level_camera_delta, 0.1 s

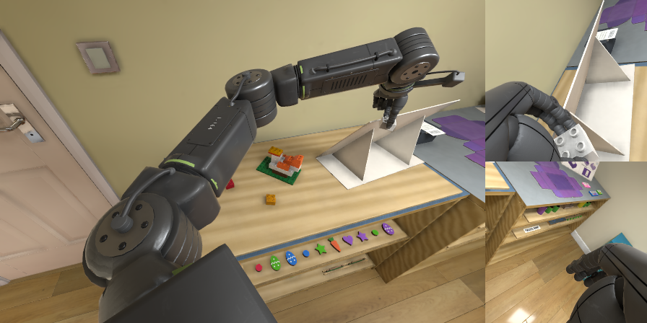R 568 233 -111, 0 100 0, 82 0 58, 81, tips 13 -10 103, 18 89 104, 3 90 105, -11 90 102, -24 88 86. L 390 262 452, 18 98 -9, -47 1 -88, 26, tips 13 -19 104, 19 -58 105, 6 -58 105, -8 -35 47, -18 -35 43. Base. Head 55 42. Camera 570, 0 67 74, 100 0 0

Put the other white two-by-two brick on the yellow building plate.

R500500500500500500500 L426478534499502500485t502471490i499514495m499515493r500500500l500500500 B500500500
